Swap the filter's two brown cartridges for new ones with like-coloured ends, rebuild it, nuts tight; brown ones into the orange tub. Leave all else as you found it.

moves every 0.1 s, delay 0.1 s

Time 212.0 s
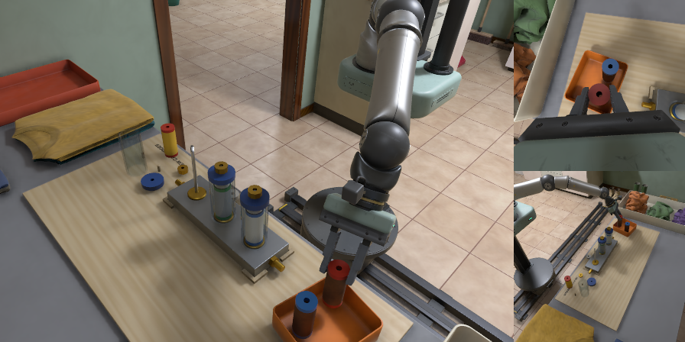C539 R537646353471582451414500551036e578575466

R500514500
R500505500
hold
R500500500
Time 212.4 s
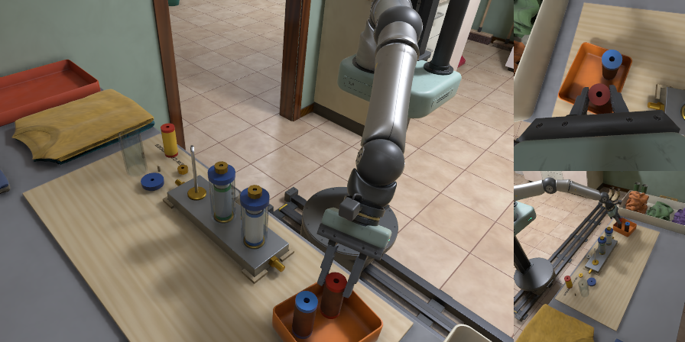C539 R537651353471582451414500551036e578577465

hold
R500500500500500500517
hold
hold
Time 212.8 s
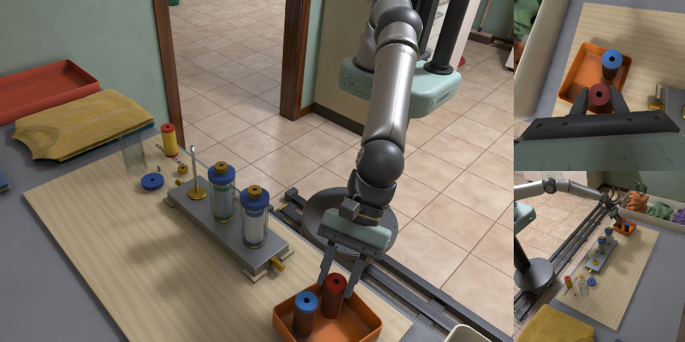C539 R537651353471582451414500551053e578577465

hold
R500498500
R500487501
R499476503
R495477514501500500500
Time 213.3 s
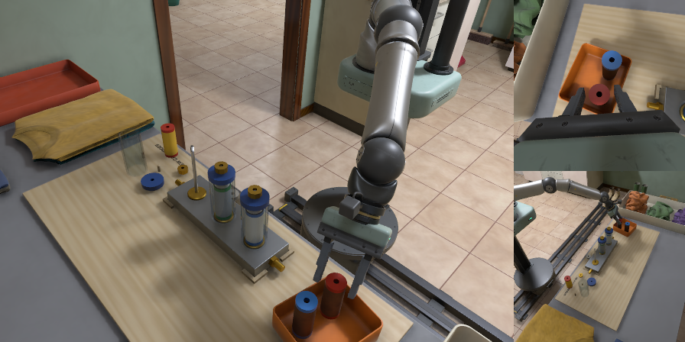C539 R537648353471582451414500551053e578573466

R490485528502500499500
R485492542502500498500
R483496549502500498500
R481499552503500498500
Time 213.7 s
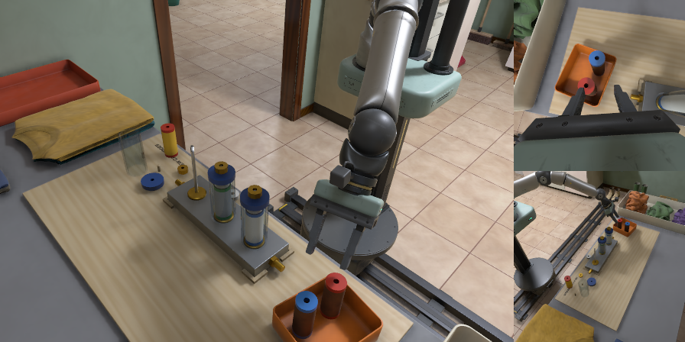C539 R532642367472583452414500551053e574553475

R481500552504500498500
R480500552504500498500
R479500551504500498500e478475529
R477500550504500498500e476479529
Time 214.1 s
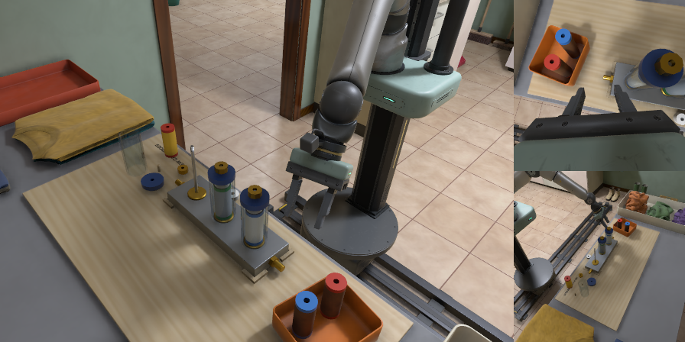C539 R523641390474586456414500551053e567540487

R474500549503500498500e478482529
R473500548503500498500
R472500548504500498500
R470499546503500498500
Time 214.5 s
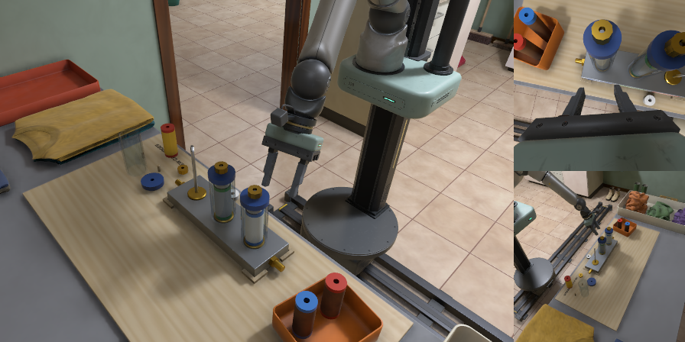C539 R511641411477589461414500551053e557533499

R469499545503500498500
R467500544503500498500
R466500543503500498500
R464500542503500498500
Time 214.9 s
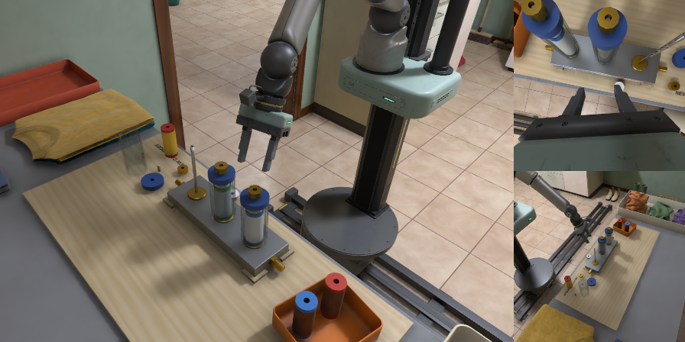C539 R497641431479591464414500551053e547530512

R463500541504500498500
R462500539504500498500
R461499538503500498500
R459499537503500498500
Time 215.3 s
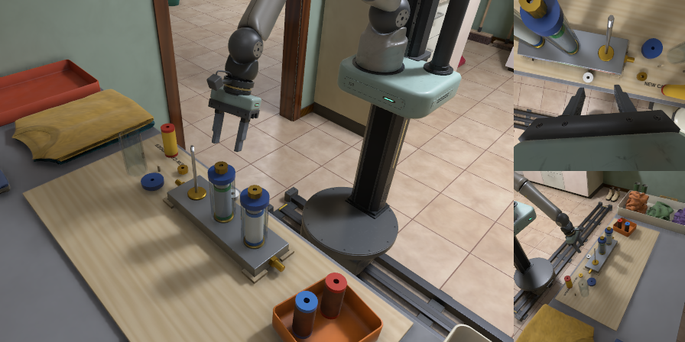C539 R481641448482593469414500550053e537532523

R457500536503500498500
R457500534503500498500
R458500532503500498500
R464499525503500499500
